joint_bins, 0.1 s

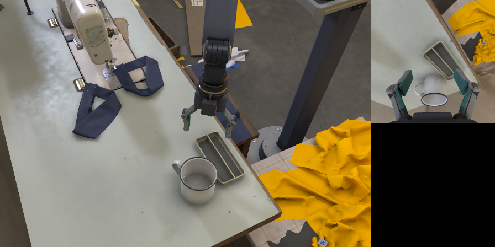R joints 5 66 43 86 -56 42 5, 583 210 80, 9 12 -99, -80 60 0, 90. Camera 881 671 812, -28 -54 -79, -90 44 1

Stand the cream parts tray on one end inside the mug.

135 130 131 134 123 119 114 239
